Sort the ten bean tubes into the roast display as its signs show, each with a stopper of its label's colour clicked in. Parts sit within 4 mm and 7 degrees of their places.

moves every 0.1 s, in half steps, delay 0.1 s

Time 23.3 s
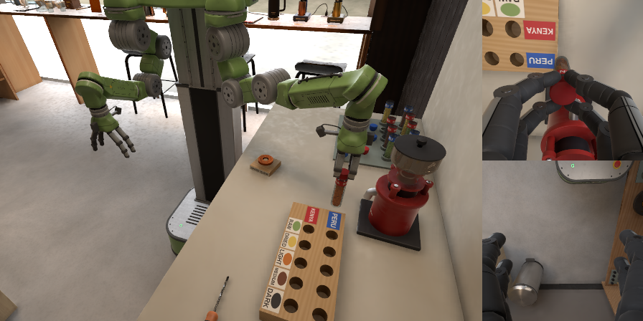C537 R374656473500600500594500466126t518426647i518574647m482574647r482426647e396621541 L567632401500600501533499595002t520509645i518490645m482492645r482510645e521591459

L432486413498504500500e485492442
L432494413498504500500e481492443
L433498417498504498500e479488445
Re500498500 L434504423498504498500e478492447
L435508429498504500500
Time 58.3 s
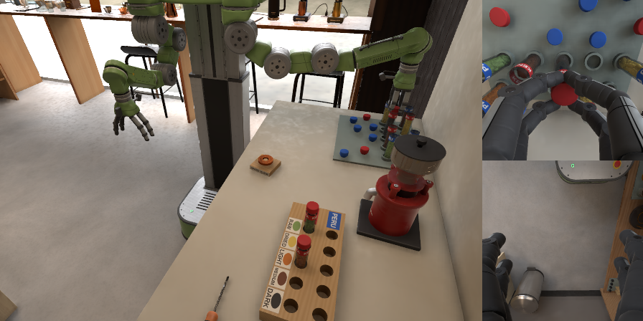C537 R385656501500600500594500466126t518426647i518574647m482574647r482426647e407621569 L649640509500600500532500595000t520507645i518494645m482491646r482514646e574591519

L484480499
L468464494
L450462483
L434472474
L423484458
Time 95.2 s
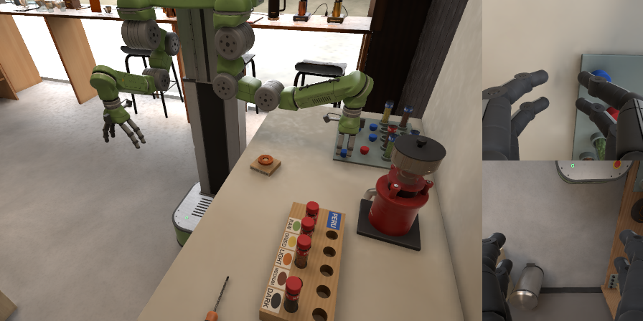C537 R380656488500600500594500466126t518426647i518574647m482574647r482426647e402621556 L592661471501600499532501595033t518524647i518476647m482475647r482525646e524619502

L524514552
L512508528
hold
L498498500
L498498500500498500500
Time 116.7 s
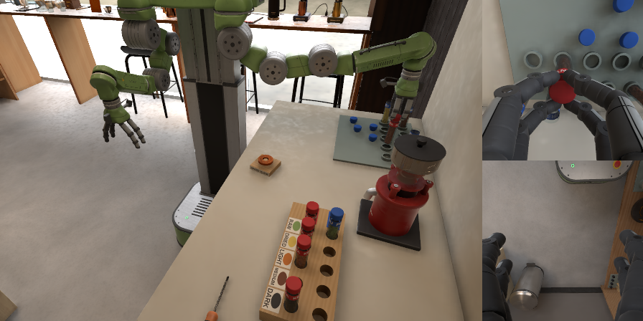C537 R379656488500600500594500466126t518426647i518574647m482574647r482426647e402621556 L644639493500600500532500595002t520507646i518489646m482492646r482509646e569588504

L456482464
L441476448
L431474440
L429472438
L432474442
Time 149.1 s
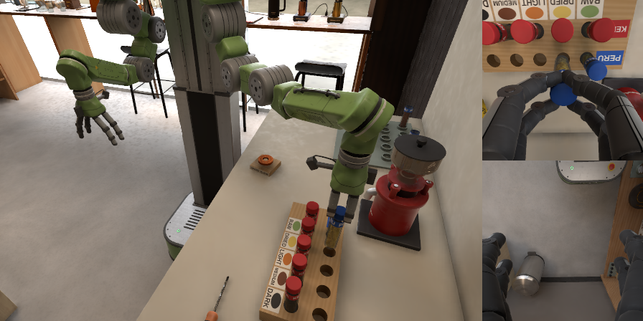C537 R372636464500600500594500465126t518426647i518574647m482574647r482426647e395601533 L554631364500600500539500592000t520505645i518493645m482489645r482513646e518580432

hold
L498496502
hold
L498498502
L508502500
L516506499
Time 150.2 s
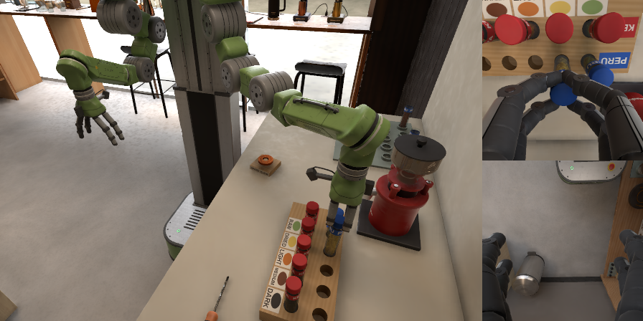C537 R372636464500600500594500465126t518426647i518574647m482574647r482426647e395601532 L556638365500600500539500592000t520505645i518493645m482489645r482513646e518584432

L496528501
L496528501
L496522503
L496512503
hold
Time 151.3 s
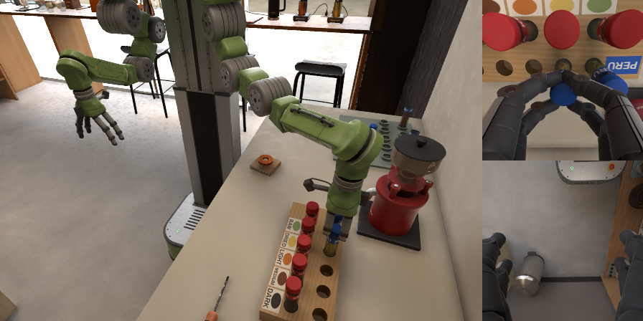C537 R371636464500600500594500465126t518426647i518574647m482574647r482426647e395601532 L555645364500600500539500592000t520505645i518493645m482489645r482513646e518587432

Lt499519502i500481502m500485502r500512501
Lt499513501i500481502m500486502r500511501
Lt499504501i500492501m500494501r500505501
Li500498500m500499500r500501500
L499492504t500499500i500502500
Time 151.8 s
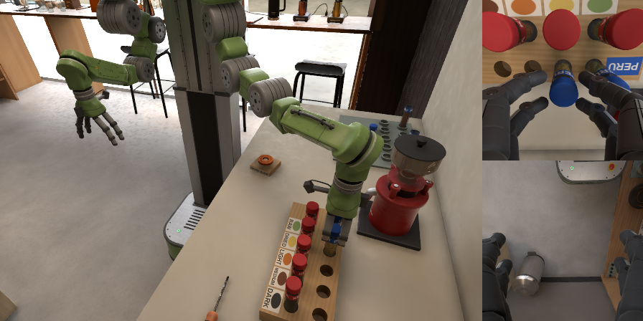C537 R372636464500600500594500465126t518426647i518574647m482574647r482426647e395601532 L555647364500600500539500592036t519525647i518473647m482474647r482525647e518588432

L497476505500500498500r500499500
L498458511499500494500m500501500
L501446536497500494500
L503442567497500494500
L508446592499500494500
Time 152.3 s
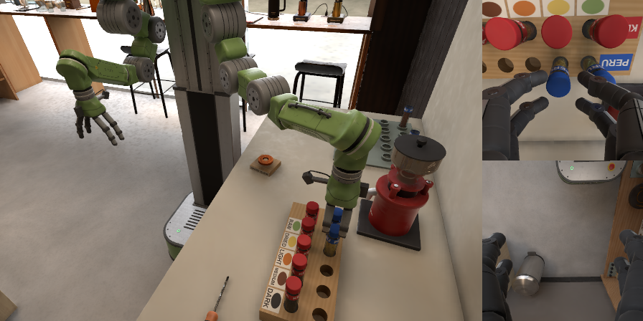C537 R372636464500600500594500465126t518426647i518574647m482574647r482426647e395601532 L555639367503600499539500592033t519524647i518475647m482475647r482525647e516587435

L512450606499500494500
L515458609499500496500e485514572
L514464605499500496500e485510570
L513472587499500496500e485504558
L510480563501500496500e486502541
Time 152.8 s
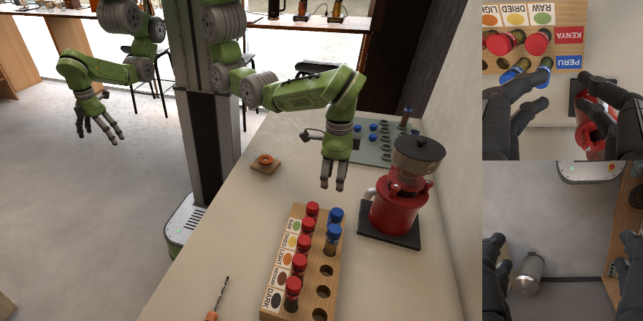C537 R372636465500600500594500465126t518426647i518574647m482574647r482426647e395601532 L558627393508600495539501592033t519524647i518475647m482475647r482524647e511591455

L505490536e492502522
Le497500507
hold
L500500502500500500500
L498498502
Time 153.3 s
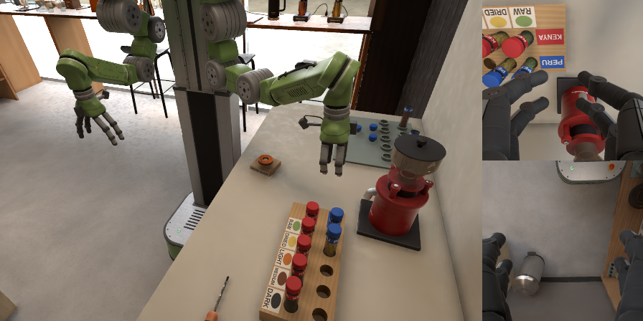C537 R372636464500600500594500465126t518426647i518574647m482574647r482426647e395601532 L559625401510599496539500592033t519524647i518475647m482475647r482524647e509592460

hold
B499500500
B493501500
B482501500
B468502501
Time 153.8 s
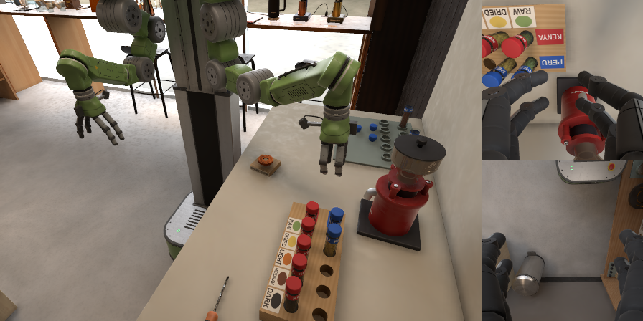C537 R372636465500600500594500465126t518426647i518574647m482574647r482426647e395601533 L560625402510599496539500592033t519524647i518475647m482475647r482524647e510592461

B456503501
B447505501
B440505501
B437505501
B437505501
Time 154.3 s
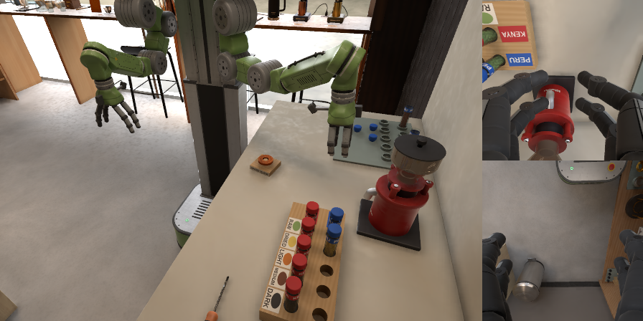C537 R382636487500600500594500466126t518426647i518574647m482574647r482426647e405601555 L570624424510599495539500592033t519524647i518475647m482475647r482524647e520592483

B441505501
B446504501
B455504501
B465503501
B478502501
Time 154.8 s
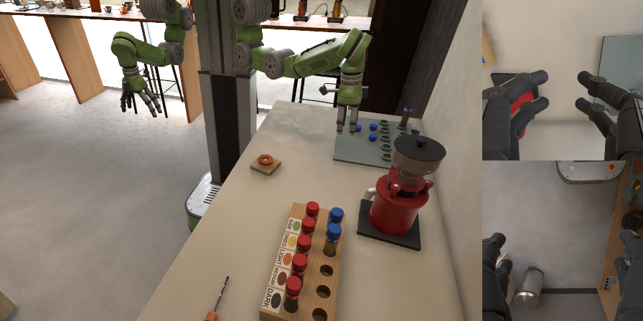C537 R395635514500600500594500466126t518426647i518574647m482574647r482426647e417601582 L583624453510599495538501592033t519524647i518475647m482475647r482524647e533592511

B490501500
hold
hold
hold
hold
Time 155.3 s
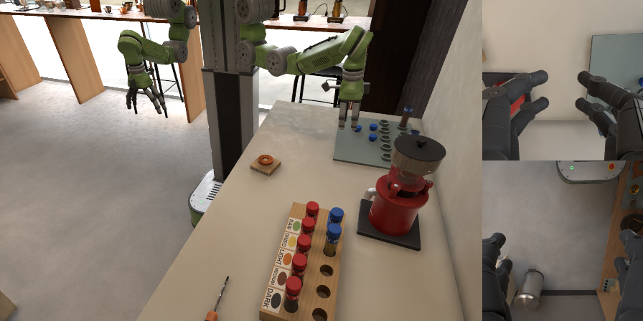C537 R397636519500600500594500466126t518426647i518574647m482574647r482426647e420601587 L586625457510599495538500592033t519524647i518475647m482475647r482524647e535592516

hold
L502498508
R498510502e500510498 L498508502e500510500
R498526498e500526498 L498524498e500526500
R498542498e500542500 L498540498e500540500
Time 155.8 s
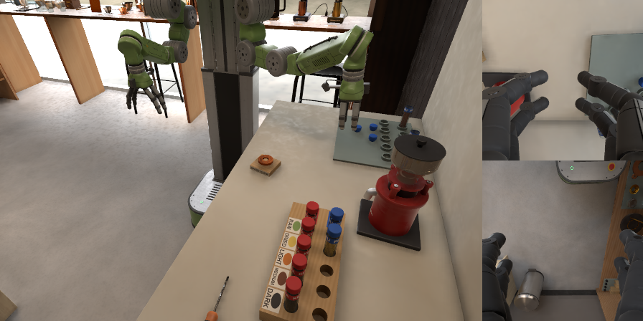C537 R398636519500600500594500466126t518426647i518574647m482574647r482426647e420602587 L586625458510599495538501592033t519524647i518475647m482475647r482524647e535593516

R498550500e500550502 L498550500e500548500
R499554504e500554502 L498554502e498552502
R499550504e500550502 L499548504e500550500
R501542504e500542500 L499540504e500544500
R500528502e498532500 L498526502e502534498
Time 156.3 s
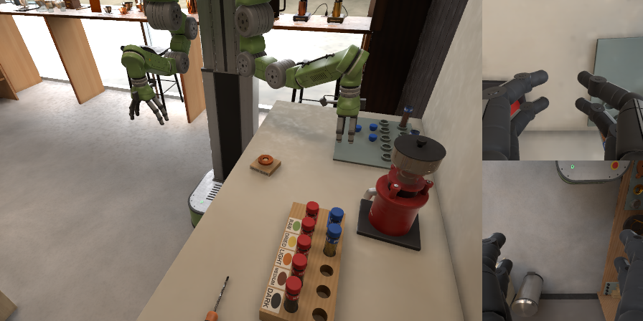C537 R397650519500600500594500466126t518426647i518574647m482574647r482426647e420615587 L586638457510599496538500592033t519524647i518475647m482475647r482524647e535605516

L498510502
hold
hold
hold
hold
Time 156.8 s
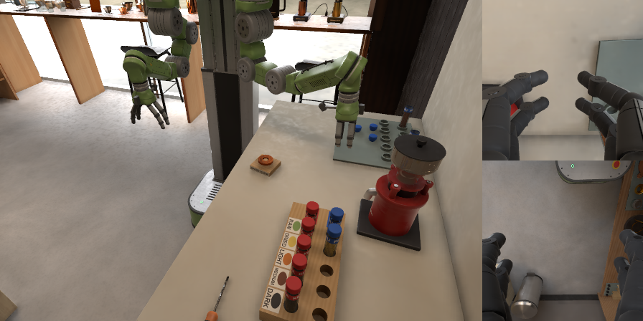C537 R398653519500600500594500466126t518426647i518574647m482574647r482426647e420618587 L586642457510599495538500592033t519524647i518475647m482475647r482524647e535609516

R498500502 L510508519
L521516535
L530522551
L537524564
L543528575500498500500
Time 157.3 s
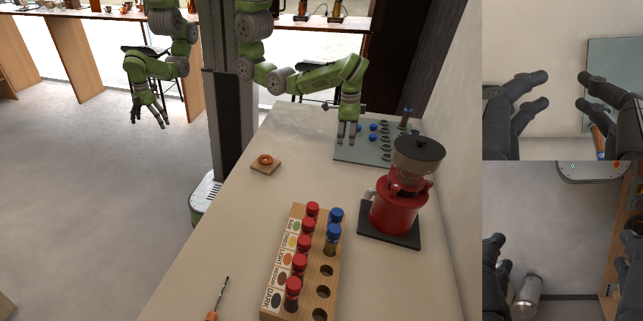C537 R398653519500600500594500466126t518426647i518574647m482574647r482426647e420618587 L591646465510599495538500592033t519524647i518475647m482475647r482524647e536612519

L546528583
L548528589500498500500
L548528593502496500500
L549528596502496500500
L549526596500496498500e508528531
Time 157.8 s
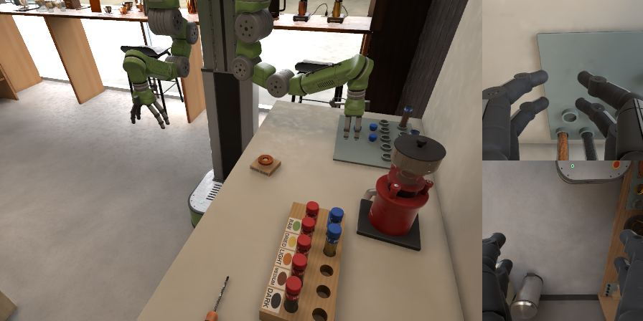C537 R398653519500600500594500466126t518426647i518574647m482574647r482426647e420619587 L604654488510599496536500593033t519524647i518475647m482475647r482524647e537618529

L549526596e512528530
Re500498500 L549524596502496500500e517524527
L548522593
L545522587502498498500
L540520580502496498500
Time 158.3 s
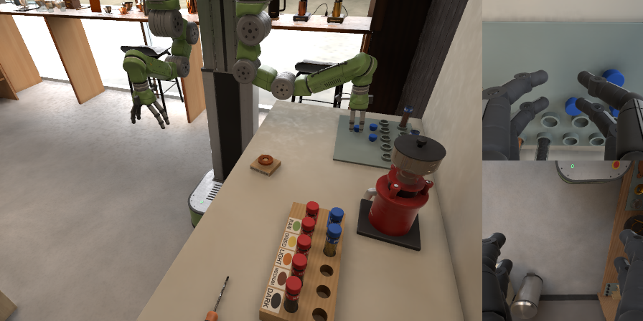C537 R398653519500600500594500466126t518426647i518574647m482574647r482426647e420618587 L617661513510599496534501594033t519524647i518475647m482475647r482524647e541624537

L534516573
L530514559
L523510546
L511504526
L502500510
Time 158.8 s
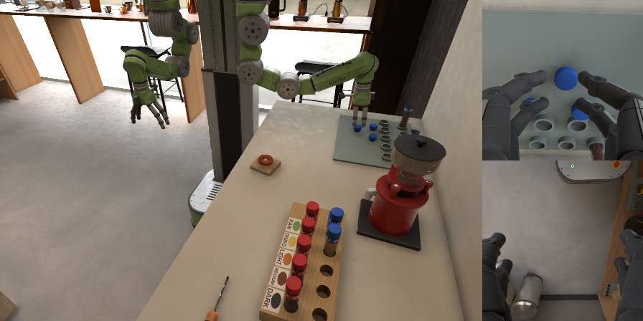C537 R398653519500600500594500466126t518426647i518574647m482574647r482426647e420618587 L625665529510599496532500595033t519524647i518475647m482475647r482524647e546626542

hold
hold
hold
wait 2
L500500498
hold
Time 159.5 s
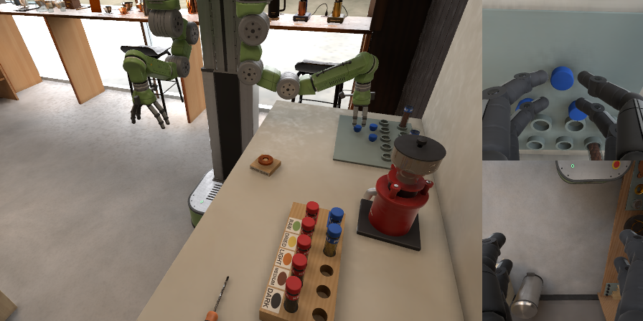C537 R398653519500600500594500466126t518426647i518574647m482574647r482426647e420618587 L625665529511599497532500595033t519524647i518475647m482475647r482524647e546626542

hold
hold
L498514500t500495500i500505500m500506500r500495500
L496530503
L496532503t500495500i500505500m500506500r500495500
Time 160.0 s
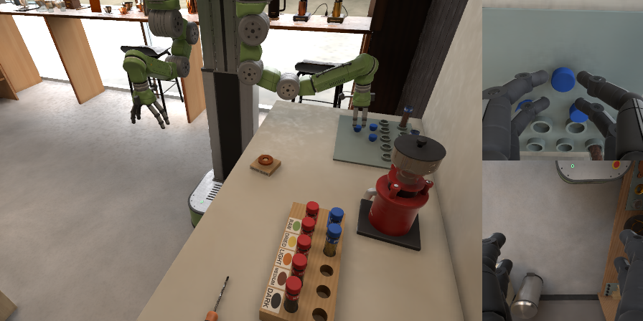C537 R398653519500600500594500466126t518426647i518574647m482574647r482426647e420618587 L625667529511599496532500595028t519522647i518477647m482478647r482522647e546627542

L498522500t500495500i500505500m500506500r500495500
L500510500t500495500i500505500m500506500r500495500
Lt500495500i500505500m500506500r500495500
Lt500495500i500505500m500506500r500495500
Lt500495500i500505500m500506500r500495500
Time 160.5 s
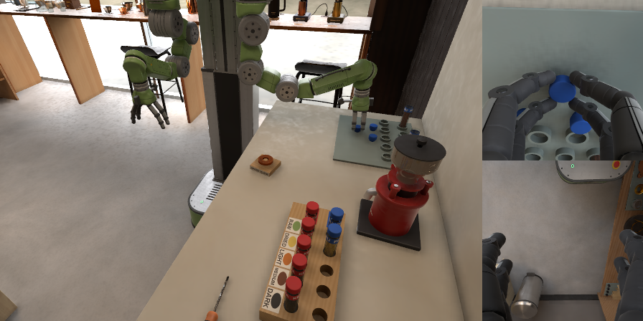C537 R398653519500600500594500466126t518426647i518574647m482574647r482426647e420618587 L625671529511599497532500595014t519514647i518484647m482486647r482515647e545629542

Lt500500499i500505500m500501500r500495500
Lt500498499i500502499m500503499r500499499
L498494500t500493497i500508497m500509496r500493497
L498474500t500488496i500514494m500516493r500487494
L501450496t500486494i500518491m500520490r500482491
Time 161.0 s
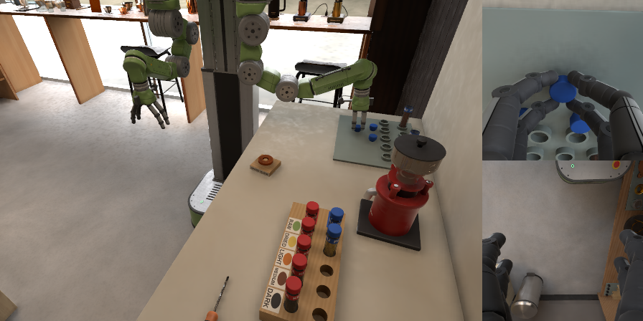C537 R398653519500600500594500466126t518426647i518574647m482574647r482426647e420618587 L625671529511599497532500595008t519512646i518487647m482490647r482512646e545629542

L519430474i500517492m500518492r500483493
L537422450i500517492m500514493r500486494
L549424436m500513494
L554430429r500487494
L557436424
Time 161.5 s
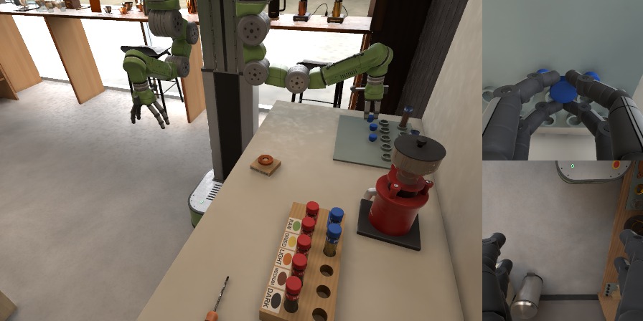C537 R398653519500600500594500466126t518426647i518574647m482574647r482426647e420618587 L634653518511599497532500595005t520510646i518489646m482495645r482507644e555618537

L558440422
L560448419
Re500498500 L561456417e566442449
L561470415
L559484417
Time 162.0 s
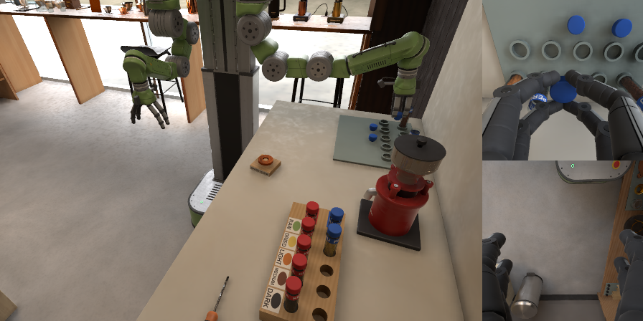C537 R398653519500600500594500466126t518426647i518574647m482574647r482426647e420618587 L650639496510599497532500595005t520510646i518489646m482495645r482507644e573600525

L550500433
L538508452
L520510476
hold
hold
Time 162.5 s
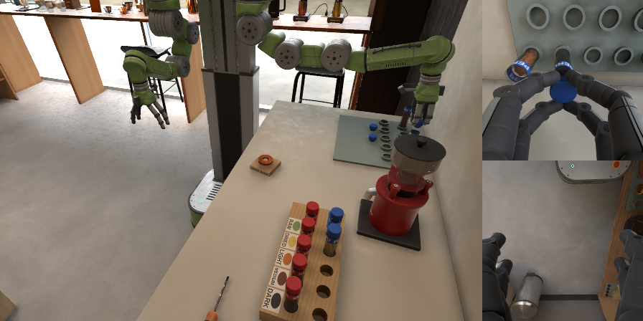C537 R398653519500600500594500466126t518426647i518574647m482574647r482426647e420618587 L660640482510599497532500595005t520510646i518489646m482495645r482507644e583587515

hold
hold
hold
hold
L498500502
hold
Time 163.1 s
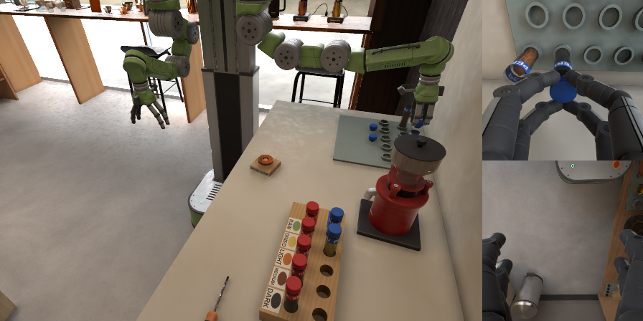C537 R398653519500600500594500466126t518426647i518574647m482574647r482426647e420618587 L660640483511599497532500595005t520510646i518489646m482495645r482507644e583588516

hold
hold
L496504503
L496510501
L496516501
L498518500
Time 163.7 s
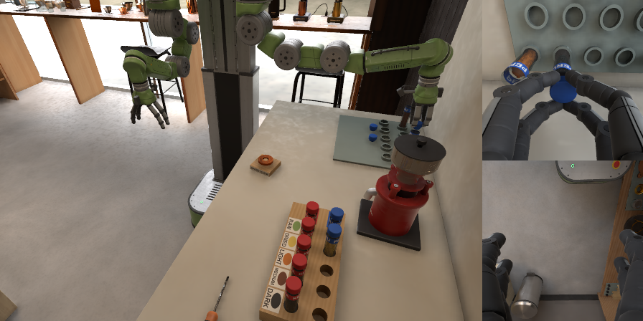C537 R398653519500600500594500466126t518426647i518574647m482574647r482426647e420618587 L660642483511599497532500595005t520510646i518489646m482495645r482507644e583589516

L496526503
L496532503
L494542503
L494556503
L494558503
